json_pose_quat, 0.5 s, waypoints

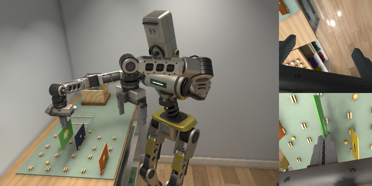R 579 -252 234, 1 0 -100, 61 -79 0, 2. L 500 197 430, 0 0 -100, 0 100 0, 110. Base. Camera 994 746 860, -64 -65 -41, -70 71 -4
{"right": {"position": [0.579, -0.252, 0.234], "rotation": [0.001, 0.947, 0.321, 0.004], "gripper": 0.002}, "left": {"position": [0.500, 0.197, 0.430], "rotation": [0.000, 0.001, -1.000, 0.001], "gripper": 0.110}, "base": [0.000, 0.000, 0.000]}

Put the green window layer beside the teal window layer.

{"right": {"position": [0.436, -0.381, 0.259], "rotation": [-0.002, 0.947, 0.321, 0.008], "gripper": 0.000}, "left": {"position": [0.500, 0.197, 0.431]}}
